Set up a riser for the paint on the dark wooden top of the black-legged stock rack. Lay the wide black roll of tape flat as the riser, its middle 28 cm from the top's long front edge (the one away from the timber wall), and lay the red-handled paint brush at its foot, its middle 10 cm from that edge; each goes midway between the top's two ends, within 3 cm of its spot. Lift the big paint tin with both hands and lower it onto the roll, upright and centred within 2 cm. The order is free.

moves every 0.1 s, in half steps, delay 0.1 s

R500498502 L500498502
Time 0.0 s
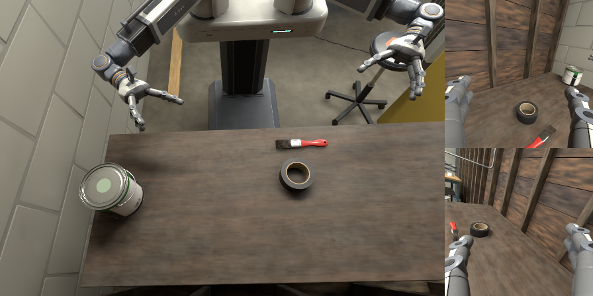C565 R449650349575507434440466428126t500425646i512574647m488574647e420643409 L607639361441510420419497559126t500575645i512426647m488426647e625632427

R516504498504502501500
R540514495508506503500
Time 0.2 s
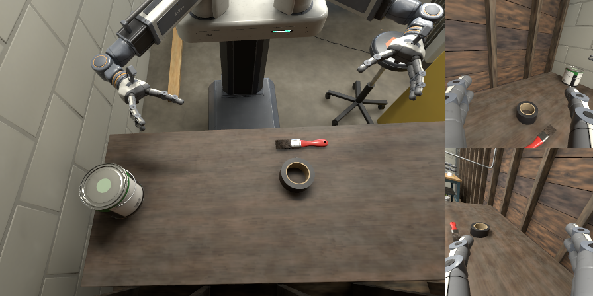C565 R450650349575507434440466428126t500425646i512574647m488574647e420643409 L607639361441510420419497559126t500575645i512426647m488426647e625632427

R565524490515510504500
R583532484521514505500
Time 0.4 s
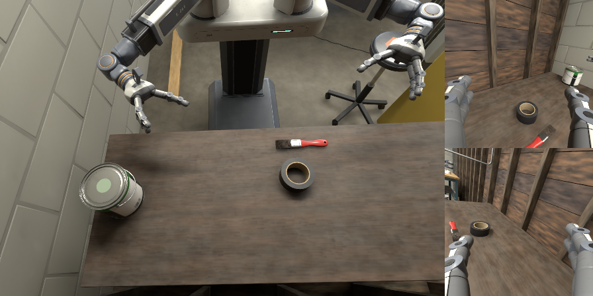C565 R455653348573511432438468428126t500425646i512574647m488574647e424643409 L607639361441510420419497559126t500575645i512426647m488426647e625632427

R587536469523514505500
R581538456521514505500
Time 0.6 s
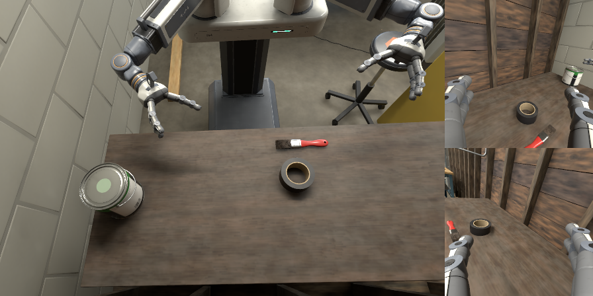C565 R464657346569518430435473429126t500425646i512574647m488574647e433643410 L607639361441510420419497559126t500575645i512426647m488426647e625632427

R578540448521514507500
R580540450521514507500
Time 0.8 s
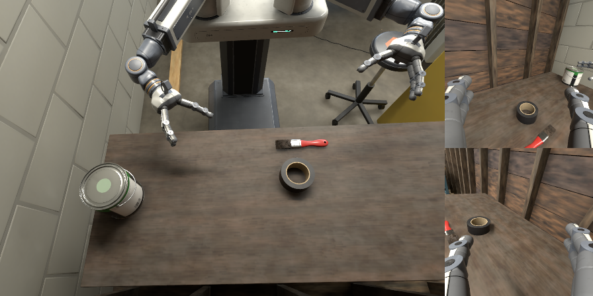C565 R472661340565524428432477430126t500425646i512574647m488574647e442643408 L607639361441510420419497559126t500575645i512426647m488426647e625632427

R585536457521514505500
R590534465521514505500
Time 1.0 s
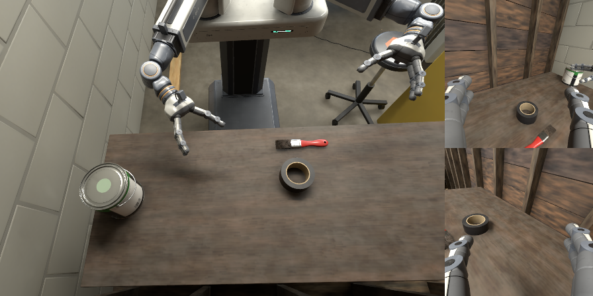C565 R481666335561531427429480432126t500425646i512574647m488574647e450643404 L607639361441510420419497559126t500575645i512426647m488426647e625632427

R593532472521514507500
R596532480521514507500
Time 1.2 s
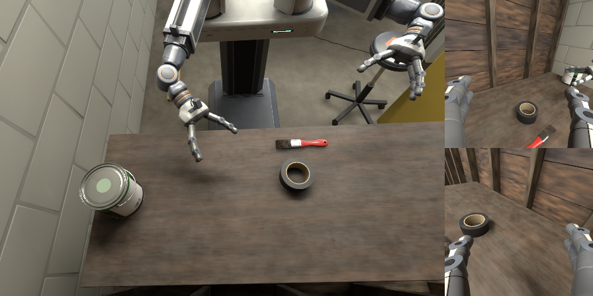C565 R491670331557538427426484434126t500425646i512574647m488574647e459643401 L607639361441510420419497559126t500575645i512426647m488426647e625632427

R598530490519514506500
R599530500521512505500
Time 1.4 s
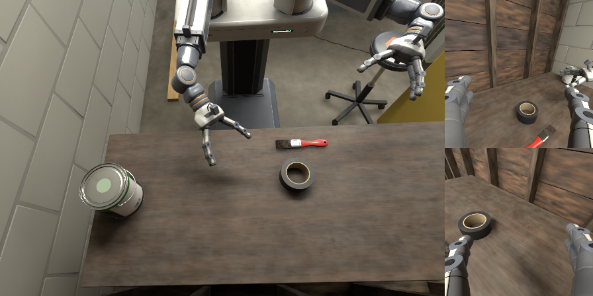C565 R501673329552545427423487437126t500425646i512574647m488574647e469643399 L607639361441510420419497559126t500575645i512426647m488426647e625632427

R598530512521514505500
R597528520521514505500
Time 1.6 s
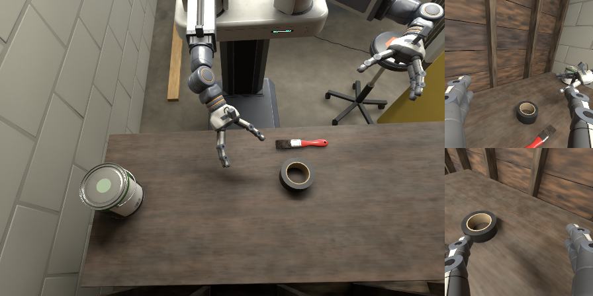C565 R512677329548551429421490440126t500425646i512574647m488574647e479643398 L607639361441510420419496559126t500575645i512426647m488426647e625632427

R594530525523514505500
R592532523525516507500
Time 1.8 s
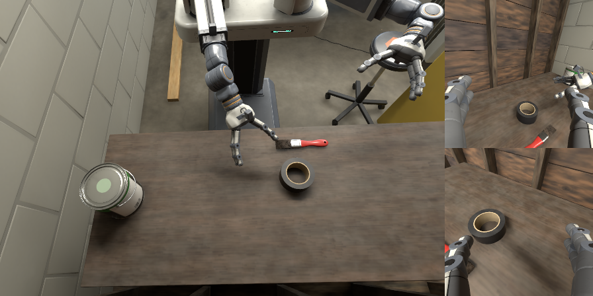C565 R522680332543557430418493443126t500425646i512574647m488574647e490642399 L607639361441510420419496559126t500575645i512426647m488426647e625632427

R592536513525516507500
R590538497523516507500
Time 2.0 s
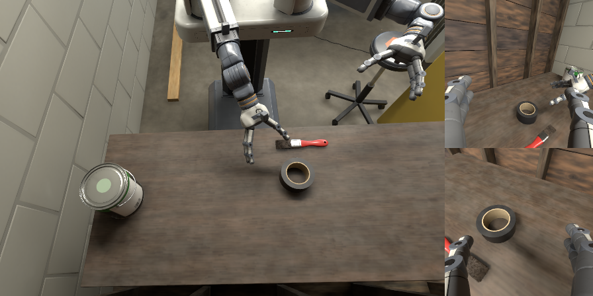C565 R532684334538565434415496447126t500425646i512574647m488574647e500642399 L607639361441510420419496559126t500575645i512426647m488426647e625632427

R583540484521514505500
R570540479517512504500
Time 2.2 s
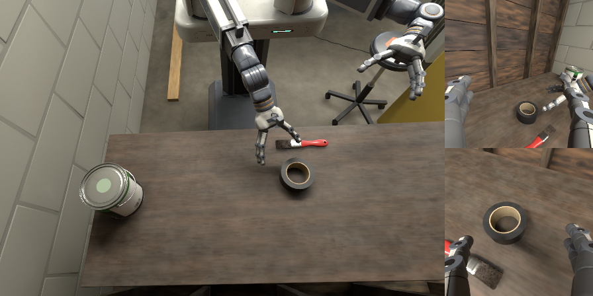C565 R542689333533571437412498452126t500425646i512574647m488574647e510642396 L607639361441510420419496559126t500575645i512426647m488426647e625632427

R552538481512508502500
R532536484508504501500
